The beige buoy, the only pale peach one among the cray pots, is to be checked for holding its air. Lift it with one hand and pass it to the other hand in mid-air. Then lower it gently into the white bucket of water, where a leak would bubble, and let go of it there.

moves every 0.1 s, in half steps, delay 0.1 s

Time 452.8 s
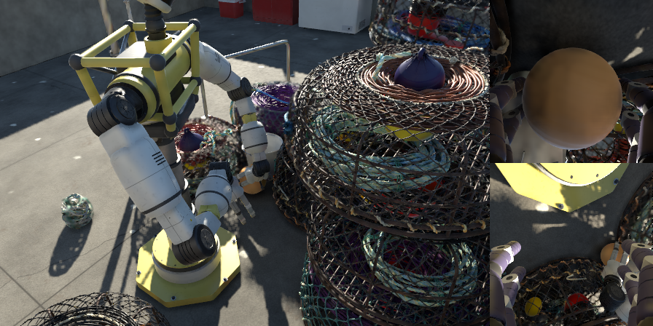C535 R465826634514591540447472580202t529385734i529614735m471614735r471386734e438744483 L486889765482574564405505468179t529604735i529399735m471399735r471604735e475727769

hold
Lm500536503
Lr500464503
hold
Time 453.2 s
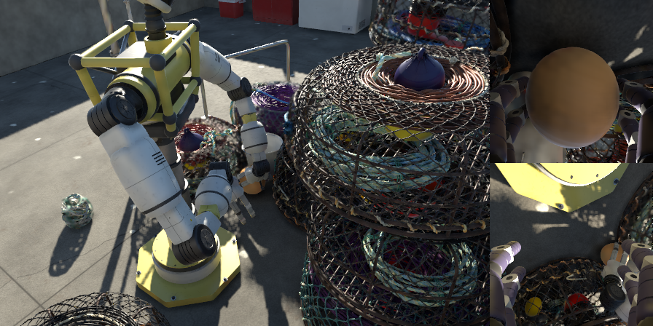C535 R465826634514591540447472580202t529385734i529614735m471614735r471386734e438744483 L486889765482575564405504468166t529598737i529406737m471407737r471597737e475727769

Lm500529501
hold
L502496498
L505484488
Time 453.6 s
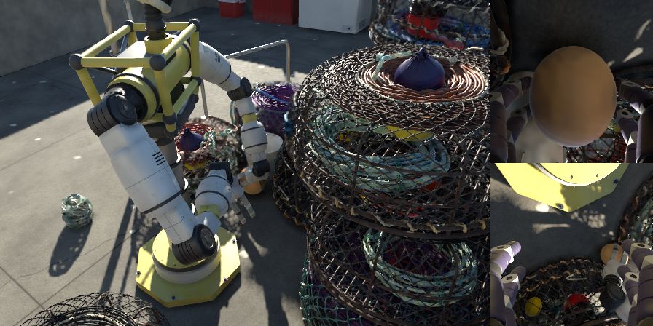C535 R465826634514591540447472580202t529385734i529614735m471614735r471386734e438744483 L486889765482575564405504468155t529593737i529412737m471414737r471591738e475727769

L505470476m500522501
L506458460496500498500
L502448446490500498500
L497442432484498497500r500477501
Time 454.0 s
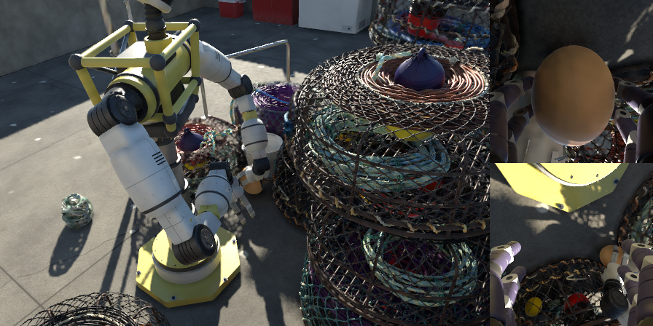C535 R465826634514591540447472580202t529385734i529614735m471614735r471386734e438744483 L488883758484577562405505468149t529590738i529416738m471418738r471587738e477725771

L493442424480498497500t500488501
L493450432482498497500
L494460446484498497500
L497480470
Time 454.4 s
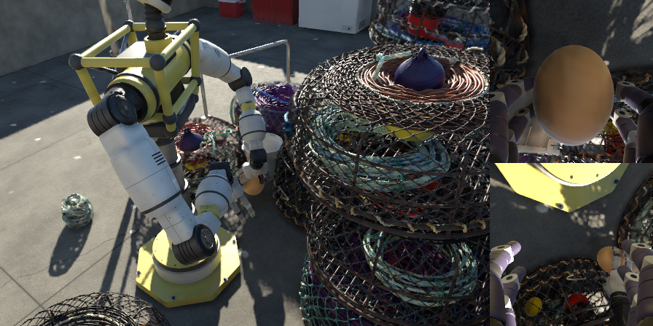C535 R465826634514591540447472580202t529385734i529614735m471614735r471386734e438744483 L486871742487586550406505468144t529588738i529418738m471421738r471584738e477716780

hold
L500500500m500514500r500481501
hold
L500498494498500500500
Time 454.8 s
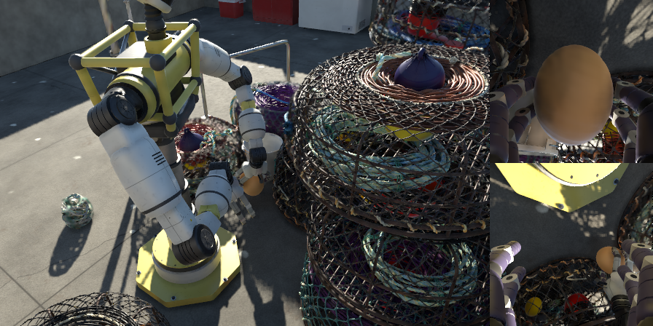C535 R465826634514591540447472580202t529385734i529614735m471614735r471386734e438744483 L486870740486586548406504467142t529587738i529419738m471423738r471583739e477715781

L497498472490498500500
L494498448480494499500
L493498428474490499500
L494498416470488499500
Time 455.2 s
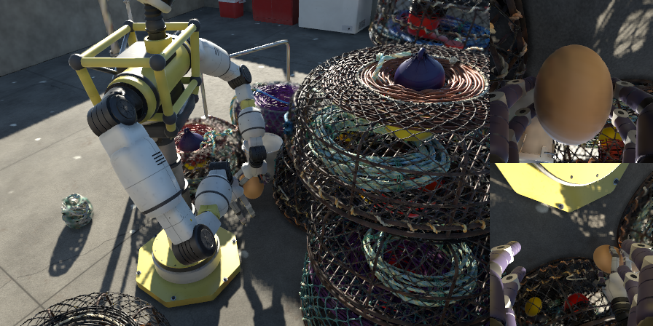C535 R465826634514591540447472580202t529385734i529614735m471614735r471386734e438744483 L485870731486591539407501464141t529586738i529420738m471423738r471582739e476714783

L492498408466488499500
L492500408464490498500
L492506408464490498500
L492514410464488498500
